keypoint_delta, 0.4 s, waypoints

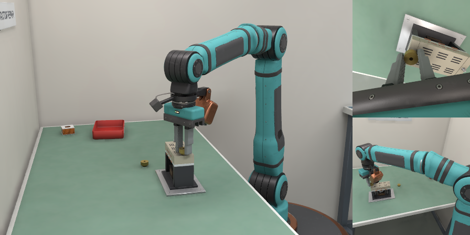R 19 376 1085, 0 100 0, -69 0 72, 24. Camera 1359, 0 26 97, 100 0 0

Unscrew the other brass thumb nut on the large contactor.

R501498501504501483496501515
